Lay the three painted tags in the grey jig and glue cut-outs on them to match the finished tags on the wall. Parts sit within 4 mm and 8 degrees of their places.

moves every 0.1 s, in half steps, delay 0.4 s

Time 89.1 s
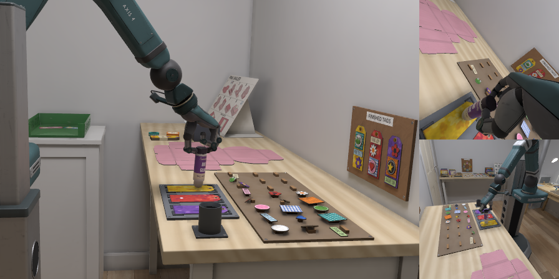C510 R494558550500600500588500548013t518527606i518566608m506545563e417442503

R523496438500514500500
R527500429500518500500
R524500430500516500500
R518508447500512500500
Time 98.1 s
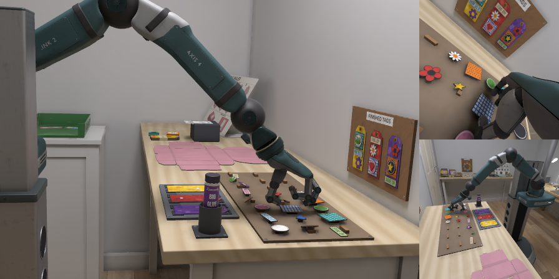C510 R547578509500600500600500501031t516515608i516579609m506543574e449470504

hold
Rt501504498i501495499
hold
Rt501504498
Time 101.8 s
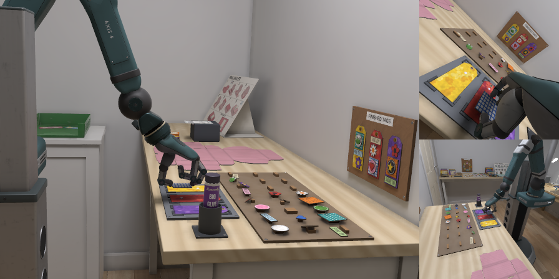C510 R483574527500600501599500517025t517519606i516575608m506544567e417442511

R500514500
R502508501
R500504500t500501500i500499500
Rt500499500i500501500
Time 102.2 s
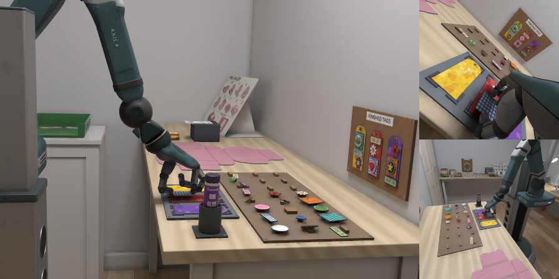C510 R483579527500600501599500517025t517519606i516575608m506544567e422445512

Rt499497501i500503500
Rt499496502i499504501
Rm500500503
Rm500500505
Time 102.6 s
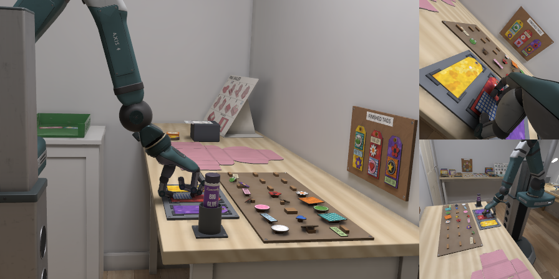C510 R483581527500600501599500517025t517519607i516575608m506544567e424446512

Rt500499500m500500505
Rt500499500
hold
hold
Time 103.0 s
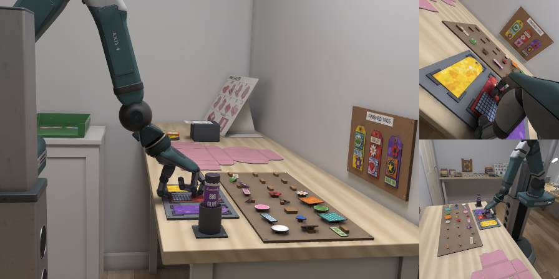C510 R483581527500600501599500517031t516515608i516579609m506543568e424446512

R500494500
R502484501t500498502i500503503
R507468505500498500500m500500501
R517456513i500502502m500500502
R541466528500494500500
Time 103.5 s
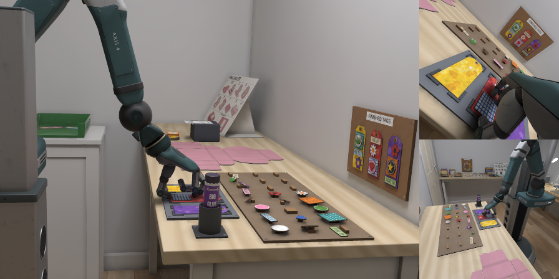C510 R483581527500600501599500517032t516514608i516579609m506544572e424446512

R567484544500492500500
R583496557500490500500
R586498560500490500500
R586500560500492500500
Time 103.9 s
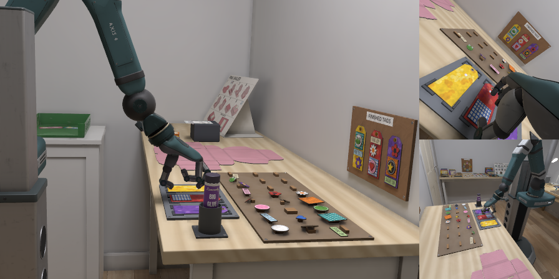C510 R486573529500600501598500518035t516513610i515582612m506543574e419443512

R589502564501492498500
R589502564501492498500
R587500563501492498500
R588500561501494498500
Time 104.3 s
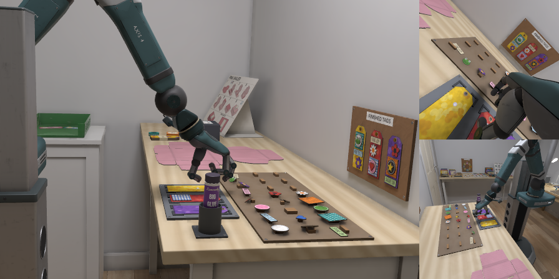C510 R504572541499600501597501525035t516513610i515582612m506544574e426447516

R588502561501494498500
R587502563501494498500
R588500561501494498500
R585500558501496498500
